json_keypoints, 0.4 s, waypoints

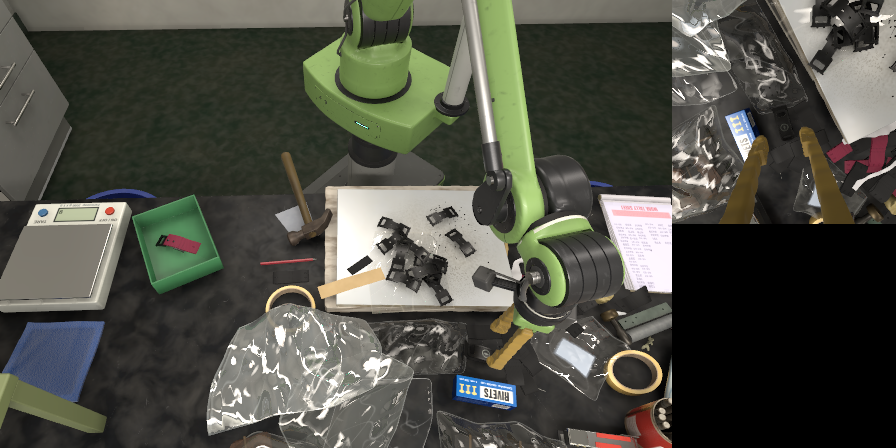R 464 620 828, 0 0 -100, -90 -43 0, 44. Camera 814 579 1510, -41 -38 -83, -68 73 1
{"arm": {"points": [464.0, 620.1, 947.7, 492.9, 634.0, 827.8, 435.3, 606.3, 827.7]}}

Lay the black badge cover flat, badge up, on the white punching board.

{"arm": {"points": [452.8, 637.5, 886.3, 490.2, 633.7, 768.0, 433.0, 605.2, 768.1]}}
